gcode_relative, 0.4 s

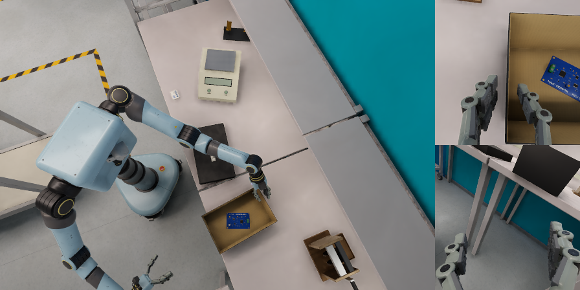R 473 -353 769, 35 91 -21, 87 -24 43, 104. L 799 137 902, 48 -38 -79, -62 -78 0, 31. Camera 649 -56 2103, -13 28 -95, 92 40 -1

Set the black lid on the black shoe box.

T1 G91 G1 X-0.3 Y0.2 Z33.7
T2 G91 G1 X0.4 Y0.3 Z34.5 A-0.3 B-0.6 C0.0 S31.0
